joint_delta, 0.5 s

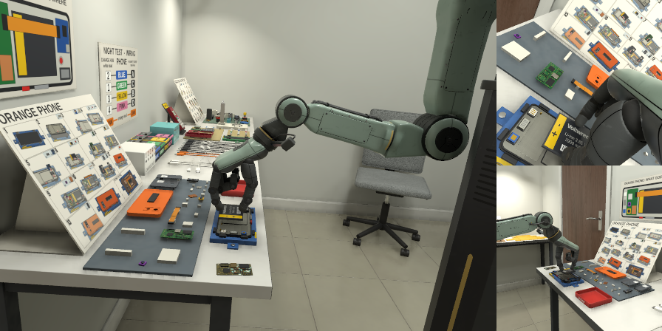R joints -58 -8 109 2 -64 -2, 296 392 56, -1 0 -100, 50 86 0, 21, tips 19 27 149, 20 82 150, 8 54 76, -14 51 68. Torso joints 700. Base. Camera -387 771 376, 82 -50 -27, -50 -86 8

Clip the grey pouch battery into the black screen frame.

R526488501513508472485t501510498i501491498m500499501r500499501 B500500500
